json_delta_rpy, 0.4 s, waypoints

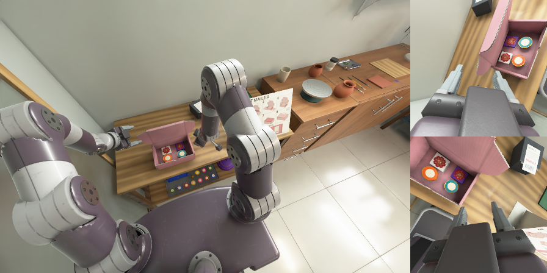R 442 -150 948, 48 5 -87, 62 -72 30, 57. L 537 160 1005, 54 -46 -70, -83 -18 -52, 71. Base. Head -20 56. Camera 9 -24 1638, 52 -19 -83, -34 -94 0

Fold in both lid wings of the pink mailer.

{"right": {"position": {"x": 29.7, "y": -25.6, "z": 24.7}, "rotation": {"roll": -10.7, "pitch": -12.3, "yaw": 14.1}, "grip": 0.64}, "left": {"position": {"x": 26.0, "y": 20.6, "z": -22.9}, "rotation": {"roll": -9.9, "pitch": 19.0, "yaw": -9.7}, "grip": 0.66}, "head": {"pan": 0.1, "tilt": 0.0}}
